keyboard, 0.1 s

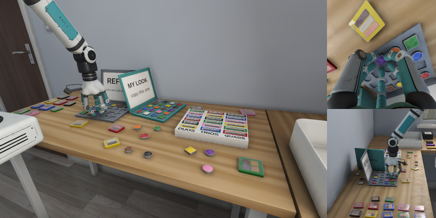R -326 303 735, 0 100 0, 34 0 94, 32, tips 0 -25 147, 22 -7 146, 14 20 147, -14 19 147, -23 -7 147. Base. Camera 333, -2 38 92, 100 4 0

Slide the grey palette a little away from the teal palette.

> a1 r7 w6 k2 j1 z17 thumb 0 -4 0 index 5 -1 0 middle 2 2 0 ring -3 2 0 little -3 -1 0
